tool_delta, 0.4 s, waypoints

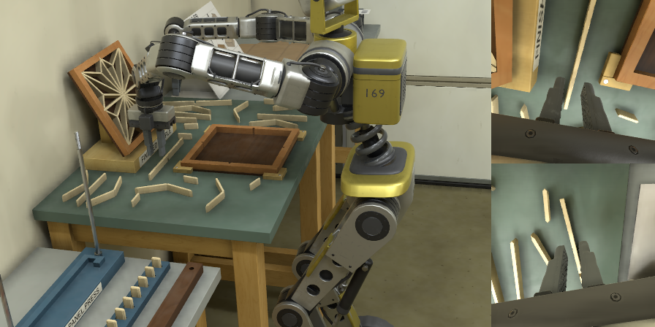R -270 757 2149, -9 99 13, 9 -13 99, 16. L -282 757 1686, 0 100 0, 96 0 -28, 22. Base. Camera 815, -3 43 90, 100 6 0

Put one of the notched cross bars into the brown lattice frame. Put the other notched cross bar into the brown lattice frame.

R459498533500500500500 L538501537500500500500 B500500500
